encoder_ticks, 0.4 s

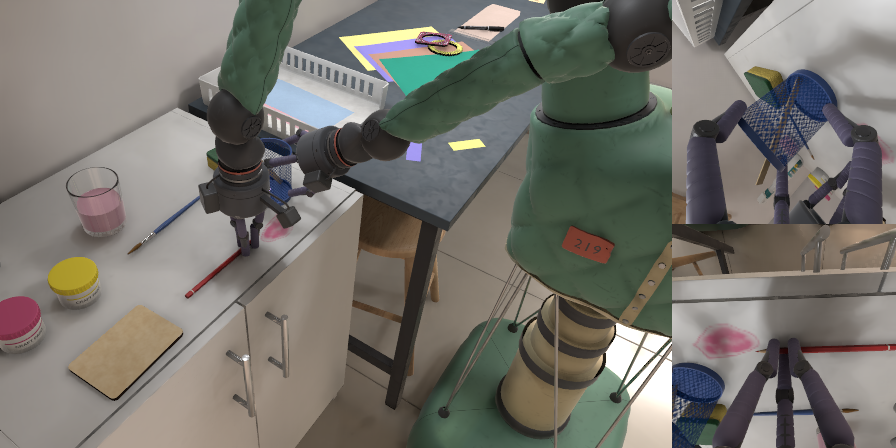R joints 44 39 10 95 -36 25 47, 400 -515 12, 0 0 -100, 86 50 0, 12. L joints -65 69 61 22 121 11 -50, 264 -562 65, 9 -81 -58, -6 57 -82, 92. Torso joints 245. Camera 872 -52 656, -63 -39 -67, -56 83 5
2554,2495,2164,3134,1642,2331,2579,12,1314,2838,2738,2298,3429,2175,1484,92,245

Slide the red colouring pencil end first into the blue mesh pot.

2561,2486,2148,3142,1731,2343,2534,0,1314,2839,2739,2297,3430,2176,1484,87,245
